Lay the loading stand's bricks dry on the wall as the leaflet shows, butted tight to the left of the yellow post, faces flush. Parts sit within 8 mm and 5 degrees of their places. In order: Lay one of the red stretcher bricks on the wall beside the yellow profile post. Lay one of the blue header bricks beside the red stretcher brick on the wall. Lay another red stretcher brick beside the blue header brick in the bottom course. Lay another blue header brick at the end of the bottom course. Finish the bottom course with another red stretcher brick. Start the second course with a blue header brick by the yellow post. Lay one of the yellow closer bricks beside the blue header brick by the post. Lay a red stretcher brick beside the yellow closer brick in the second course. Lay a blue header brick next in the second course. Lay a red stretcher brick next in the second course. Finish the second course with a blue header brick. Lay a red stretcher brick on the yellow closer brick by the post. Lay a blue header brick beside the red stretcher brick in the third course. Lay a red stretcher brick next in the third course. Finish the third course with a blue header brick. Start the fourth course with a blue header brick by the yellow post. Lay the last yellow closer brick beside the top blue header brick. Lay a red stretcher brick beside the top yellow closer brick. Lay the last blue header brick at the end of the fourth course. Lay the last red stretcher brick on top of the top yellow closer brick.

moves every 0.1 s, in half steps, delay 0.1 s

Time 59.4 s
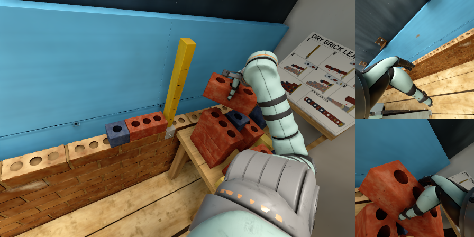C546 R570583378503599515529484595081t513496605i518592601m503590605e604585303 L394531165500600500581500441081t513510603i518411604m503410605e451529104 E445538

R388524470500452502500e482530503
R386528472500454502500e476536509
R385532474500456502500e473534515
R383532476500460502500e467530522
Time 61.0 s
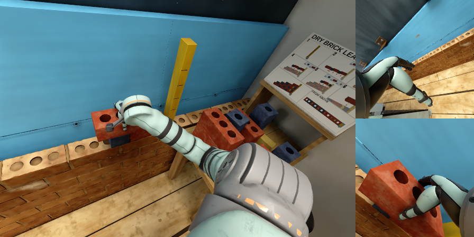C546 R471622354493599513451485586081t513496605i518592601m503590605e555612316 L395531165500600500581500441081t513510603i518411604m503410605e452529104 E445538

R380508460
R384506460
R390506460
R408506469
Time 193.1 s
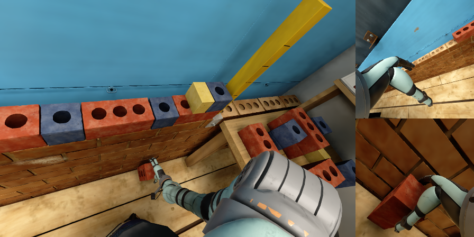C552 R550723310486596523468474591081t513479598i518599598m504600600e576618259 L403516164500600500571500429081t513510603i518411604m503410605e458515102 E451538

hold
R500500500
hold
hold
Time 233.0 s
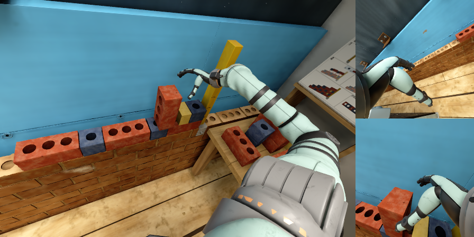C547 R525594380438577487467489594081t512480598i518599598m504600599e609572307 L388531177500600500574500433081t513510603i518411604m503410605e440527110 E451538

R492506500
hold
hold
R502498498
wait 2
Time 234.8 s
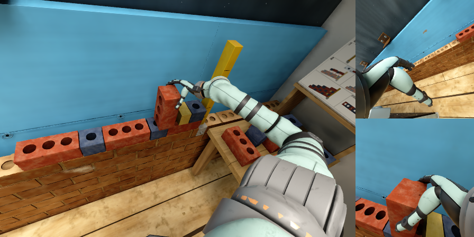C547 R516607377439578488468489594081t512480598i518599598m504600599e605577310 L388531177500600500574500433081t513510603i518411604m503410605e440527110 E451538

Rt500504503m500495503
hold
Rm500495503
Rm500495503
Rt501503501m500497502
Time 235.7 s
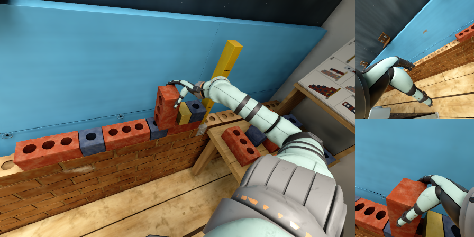C547 R516607377439578488468489594081t512488603i518599598m504596602e605577310 L388531177500600500574500433081t513510603i518411604m503410605e440527111 E451538

Rt501532502i499478506m500483503
Rt501535500i499475506m500483502
Rm500484502
R500500498
R500502496
R500502496i499481504
hold
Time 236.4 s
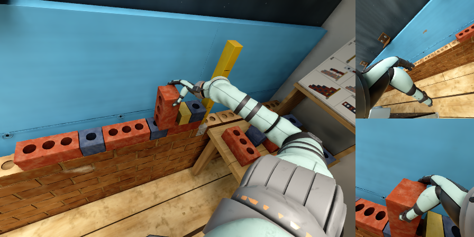C547 R516607378439578489468488594081t513496604i518592600m504590604e605578310 L388531177500600500574500433081t513510603i518411604m503410605e440527111 E451538

hold
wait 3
R496502494500500496500
R490500493502500494500
R484498491503500490500
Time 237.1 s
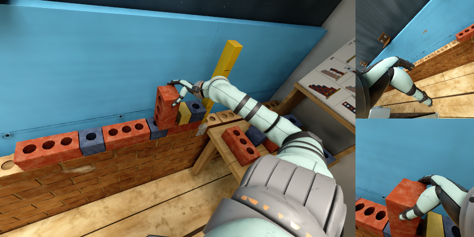C547 R515607377440579489468488594081t513496604i519592600m504590604e604577310 L388531177500600500574500433081t513510603i518411604m503410605e440527111 E451538

R477498489503500486500
R469496486505500482500
R465496484507500480500
R461500484507500476500
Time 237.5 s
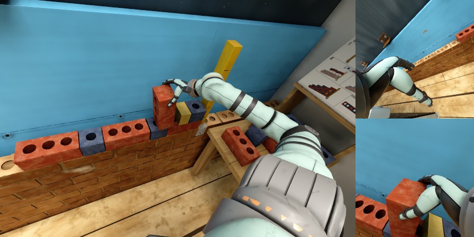C547 R510606375449586493467488593081t513496604i518592600m503590604e602575314 L388531177500600500574500433081t513510603i518411604m503410605e440527111 E451538

R457502482509500474500
R455504480511500473500t500530500m500483502
R453506480511500471500
R453510480510500469500
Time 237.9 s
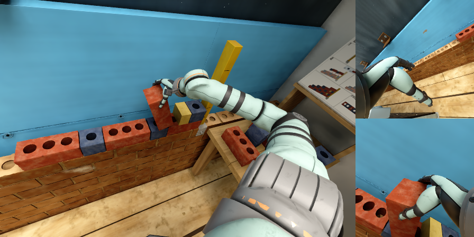C547 R502606371467594501464486592081t514496604i518592600m503590604e596572322 L388531177500600500574500433081t513510603i518411604m503410605e440527111 E451538

R455512480510500469500
R457516480509500472500
R459518482511500471500t498530500m501483502
R459522482511500471500
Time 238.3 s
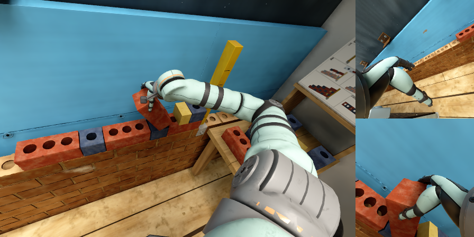C547 R492608367489599510461486591081t514496604i519592600m504590604e583572332 L388531177500600500574500433081t513510603i518411604m503410605e440527111 E451538

R459524482511500471500
R463526482511500471500
R465528482511500471500
R465532484511500471500
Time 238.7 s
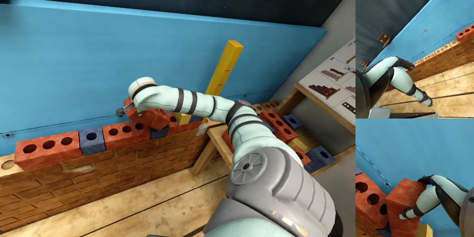C547 R484613363511597520458486590081t514496604i519592600m505590604e566580336 L388531177500600500574500433081t513510603i518411604m503410605e441527111 E451538

R467534486511500471500
R471534485511500471500
R473534485513500471500
R475532487511500473500
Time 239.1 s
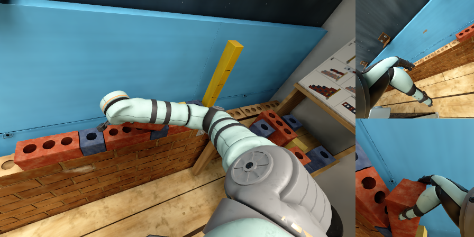C547 R477621360532590529455488588081t514496604i519592600m505590604e550589335 L389531177500600500574500433081t513510603i518411604m503410605e441527110 E451538

R477532489509500476500
R480530491511500477500
R484528491511500477500
R486524491509500480500e457508488
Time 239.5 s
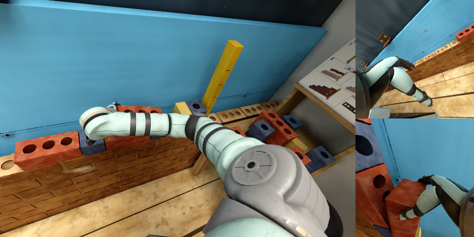C547 R472629358549579537452489587081t514496604i519592600m505590604e537595331 L389531177500600500574500433081t513510603i518411604m503410605e441527110 E451538

R488522493507500484500
R490520495505500486500
R492516494505500488500
R494512496505500490500
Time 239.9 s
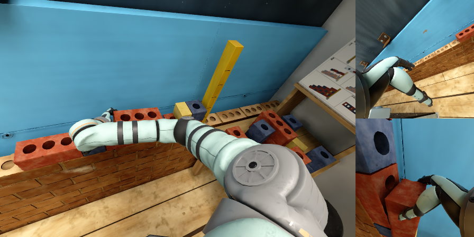C547 R470635356559569541451491587081t514496604i519592600m505590604e530597327 L389531177500600500574500433081t513510603i518411604m503410605e441527110 E451538

R496510496505500490500
R496506496504500492500
R498504496504500496500t498529500i497482504m499482502
R498504496504500496500
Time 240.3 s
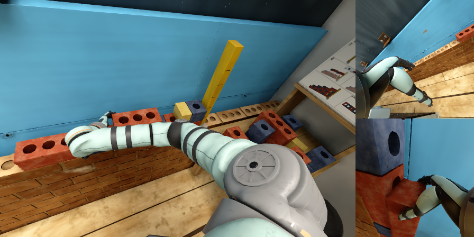C547 R469639356565562544450492586081t514496604i519592600m505590604e525598325 L389531177500600500574500433081t513510603i518411604m503410605e441527110 E451538

R498504496502500496500
R498504496
R498506498500500498500t500522502i499487504m501486502
Rt501507501i500496502m501495501
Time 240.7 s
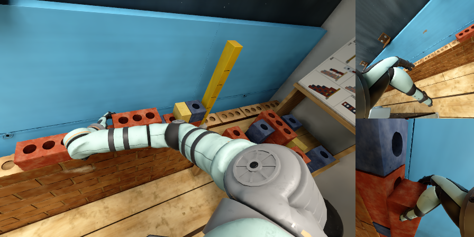C547 R468640356566560544450492586081t511496604i517592600m502590604e523599324 L388531177500600500574500433081t513510603i518411604m503410605e440528111 E451538

R500504498t501500500i501500500m501501500
R500504498500500500500t502499500i501501499m501501499
Rt502498500i501501499m501501499
Rt502498500i500502498m500502498
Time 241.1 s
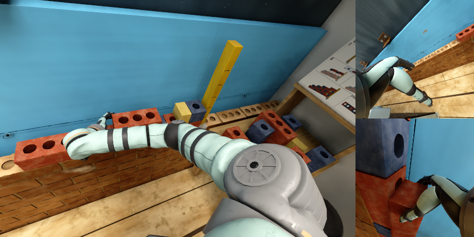C547 R467640356566560545450492586081t510494604i517594599m503592603e523598324 L388531177500600500574500433081t513510603i518411604m503410605e440527111 E451538

Rt502495499i500507496m500506496
Rt502486494i500512493m500508495
Rt500484492m501505498
Rt498491495i500505498
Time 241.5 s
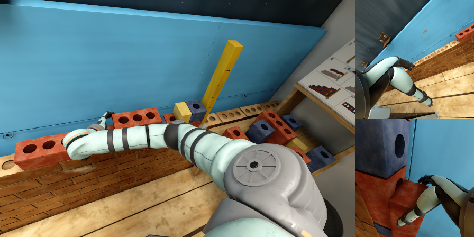C547 R468640356567560544450492586081t513484601i517603594m503598599e523599324 L388531177500600500574500433081t513510603i518411604m503410605e441527110 E451538

Rt500498498
Ri500498502
Rt501501501i500497503
Ri500496503
Ri500496503
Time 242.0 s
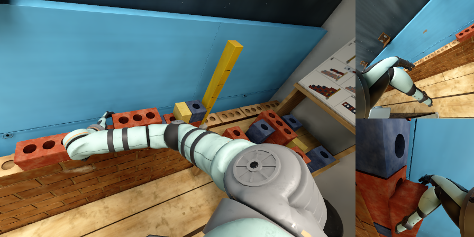C547 R468640356567560544450492586081t512479598i517604595m504599599e523599324 L388531177500600500574500433081t513510603i518411604m503410605e441527110 E451538

Ri500496503m500501500
hold
R504496500
hold
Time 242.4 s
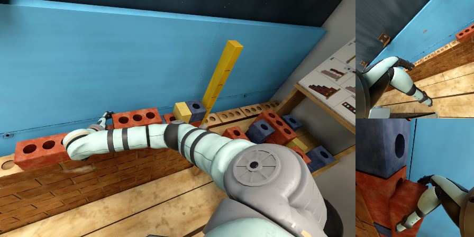C547 R468640356567560544450492586081t512479598i517600598m504600600e523599324 L388531177500600500574500433081t513510603i518411604m503410605e441527110 E451538

hold
hold
R502488500
R502474500
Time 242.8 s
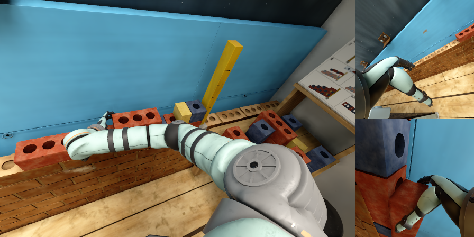C547 R468639356567560544450492586081t512479598i517599599m504600600e523599324 L388531177500600500574500433081t513510603i518411604m503410605e441527110 E451538

R504454500e504494508
R504434500500500502500e506492508
R506416502497500510500e514496507
R508406504493502520500e518498507
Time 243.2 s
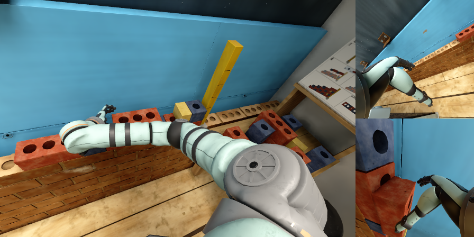C547 R468629356565562544450491586081t512479598i517599599m504600600e524598325 L388531177500600500574500433081t513510603i518411604m503410605e441527110 E451538

R512408505489502529500e520498507
R512416507488500531500e520496509
R514426507488500533500e518496509
R516432507488502533500e518496507
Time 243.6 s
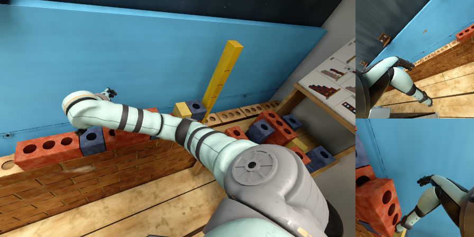C547 R469610357550578537452489587081t512479598i517599599m504600600e529597327 L388531177500600500574500433081t513510603i518411604m503410605e441527110 E451538

R520434509488502533500
R523440511488500533500
R527444513488500535500
R531446512488502535500
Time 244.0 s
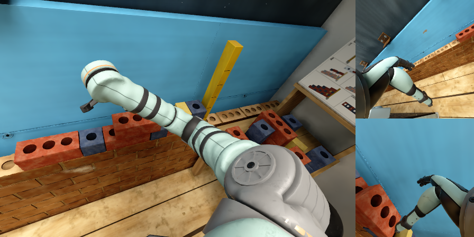C547 R473597359528592527455487588081t512479598i517599599m504600600e534597329 L388531177500600500574500433081t513510603i518411604m503410605e441527110 E451538

R535452514488502533500
R539460514488500531500
R537480510489500527500
R532504508491500522500
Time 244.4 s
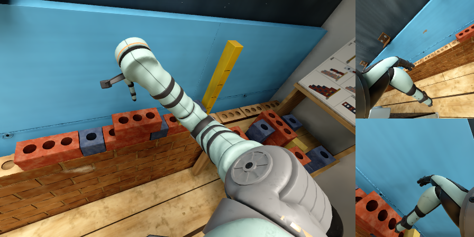C547 R479588362505598517459486590081t512479598i517599599m504600600e543595331 L388531177500600500574500433081t513510603i518411604m503410605e440527110 E451538

R526530507489500527500
R522550505488500531500
R518560503488502533500
R516568503488502535500
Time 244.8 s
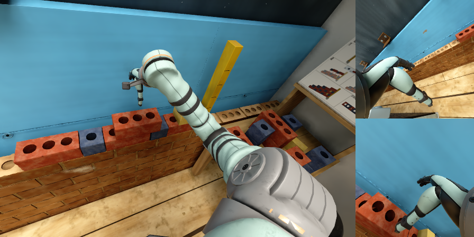C547 R483597363484598507462487591081t512479598i517599599m504600600e555601326 L388531177500600500574500433081t513510603i518411604m503410605e440527110 E451538

R512578503490500535500
R510586501490500531500
R508580500493500518500
R504568498
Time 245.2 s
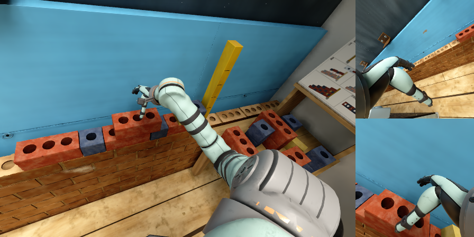C547 R485614364462593498465488593081t512479598i517599599m504600600e566611311 L388531177500600500574500433081t513510603i518411604m503410605e440527110 E451538

R500548498
R500528498
R502510498
hold
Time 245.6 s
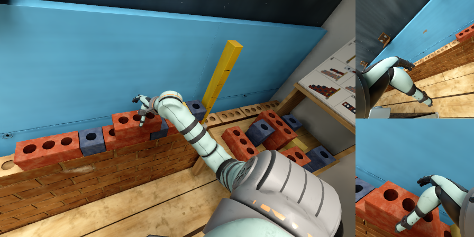C547 R485624364461592497465488593081t512479598i517599599m504600600e568614305 L388531177500600500574500433081t513510603i518411604m503410605e440527110 E451538

R502498500
hold
R500498500
R500504498
R500516498500502502500
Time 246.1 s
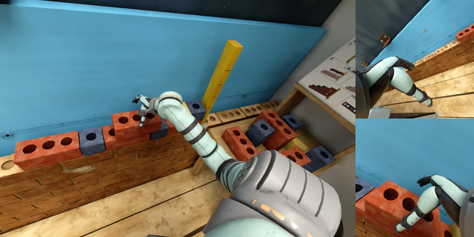C547 R485625364461592497465488593081t512479598i517599599m504600600e568614305 L388531177500600500574500433081t513510603i518411604m503410605e440527110 E451538

R500532500502502502500
R500544498
R502544498
R502536500
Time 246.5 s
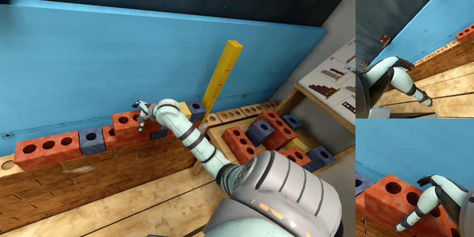C547 R484633364460592498466487593081t512479598i517599599m504600600e568616301 L388531177500600500574500433081t513510603i518411604m503410605e440527111 E451538

R502526500
R502514500
R502504500
hold
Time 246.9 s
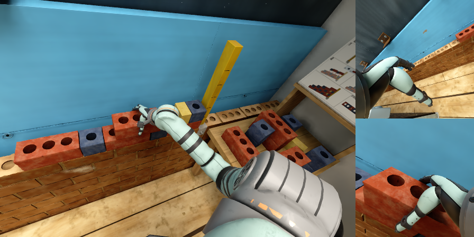C547 R484638364460592498466487593081t512479598i517599599m504600600e568617299 L388531177500600500574500433081t513510603i518411604m503410605e440527111 E451538

hold
Rt501503501i500498501m500496502
Rt501505502m500494503
Rt500504501
Rt500499499m500495503
Rm500496503
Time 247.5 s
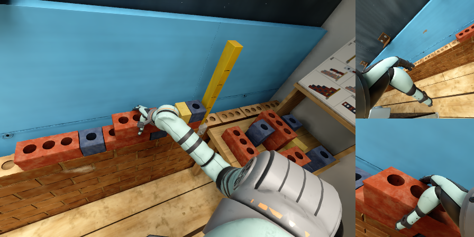C547 R484638364460592499466487593081t513482599i518599599m504595602e568617299 L388531177500600500574500433081t513510603i518411604m503410605e440527111 E451538

Rm500496503
Rm500495502
Rm500499500
Rt500512505i500490504m500495501
Rt500527507i500481506m500490501
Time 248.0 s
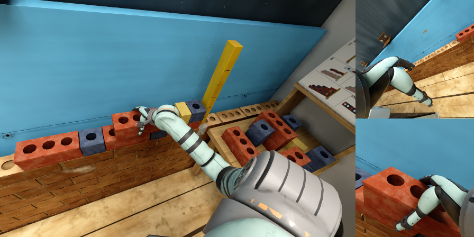C547 R484638364460592499466487593081t513480598i518598599m504590605e568617299 L388531177500600500574500433081t513510603i518411604m503410605e440527111 E451538

Rt501538506i499474506m500485501
R502500498i499476505m500485501
R500502498t502529502i499474505m500482500
R500504498t502527502
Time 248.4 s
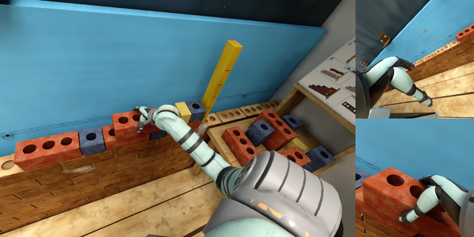C547 R485638364460592499466486593081t513494603i518592601m504588605e568617299 L388531177500600500574500433081t513510603i518411604m503410605e440527111 E451538

hold
hold
R500506496
hold
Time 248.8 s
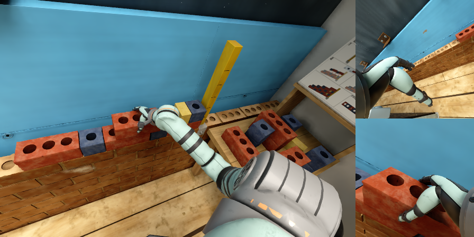C547 R484638364460591499465486593081t513494604i519592601m504587605e568617299 L388531177500600500574500433081t513510603i518411604m503410605e440527111 E451538

R500506498
R500508498
hold
Rt502526501i497475505m499481501
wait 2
R500502498
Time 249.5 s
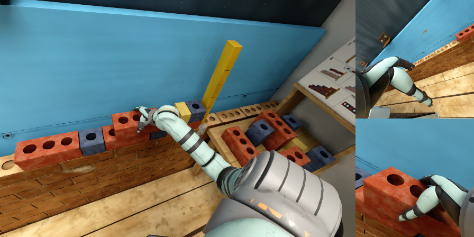C547 R484638364460591499465485593081t513494604i518593601m504588605e568617299 L388531177500600500574500433081t513510603i518411604m503410605e440527111 E451538

R500496498i498473505
R500490498
R500484498
R500476498
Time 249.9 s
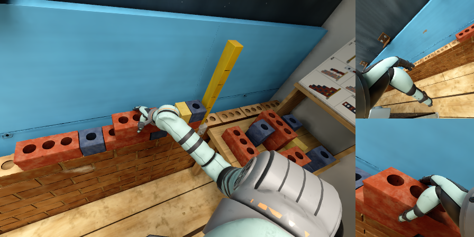C547 R485638364460592499465486593081t513494604i517592601m503587605e569617299 L388531177500600500574500433081t513510603i518411604m503410605e440527110 E451538

R500468498
R502468498
R504472498
R502474498t501532500i501480503m502487499
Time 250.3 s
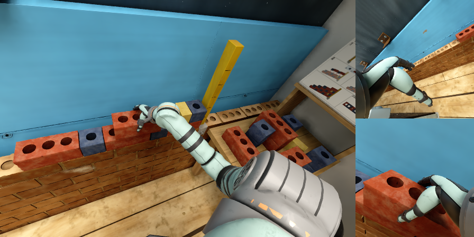C547 R485635363460592498466487593081t513492603i516588603m502585606e568617299 L389530177500600500574500433081t513510603i518411604m503410605e441527110 E451538

hold
R506474498
R506476498
hold
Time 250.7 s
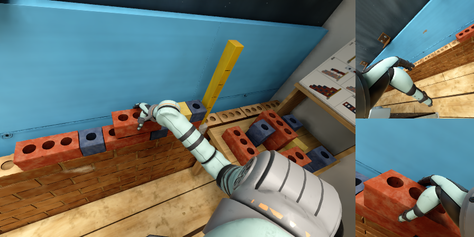C547 R485632363460592498466487593081t513494604i517589602m502587606e568616300 L389530177500600500574500433081t513510603i518411604m503410605e441527110 E451538

R502486496
R504480498
R506474500
R518468505
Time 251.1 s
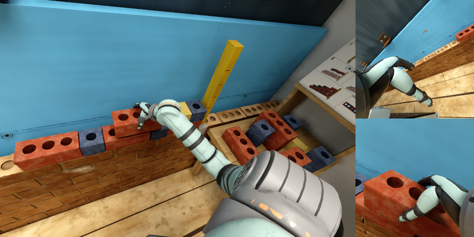C547 R485631364460592498466487593081t512494604i517589602m502587606e569616300 L389531177500600500574500433081t513510603i518411604m503410605e441527110 E451538

R533466512
R551470521504496502500
R566476529506494506500
R565482527506496506500
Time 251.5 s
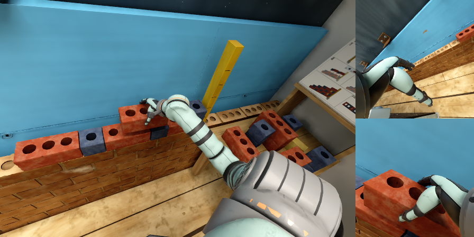C547 R493628368459591499464485592081t512494604i517589602m503587606e574613302 L389531177500600500574500433081t513510603i518411604m503410605e441527110 E451538

R557488521504498502500
R539498512502498500500
R522506505
R514506501
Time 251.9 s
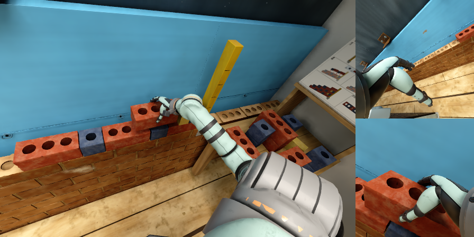C547 R502630373457590499462483591081t511494604i517589602m502587605e582609301 L388530177500600500574500433081t513510603i518411604m503410605e440527110 E451538

R508500498
R506492496
hold
hold
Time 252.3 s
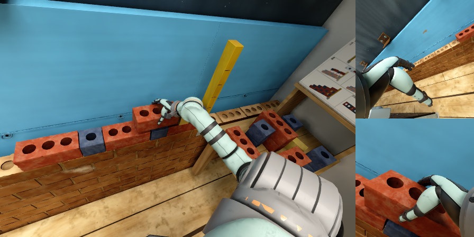C547 R504632373457590499463483591081t512494604i517589602m502587605e583609300 L388530177500600500574500433081t513510603i518411604m503410605e440527109 E451538

R502484498502500500500
hold
R502484496
R504486496
R510492497500502500500
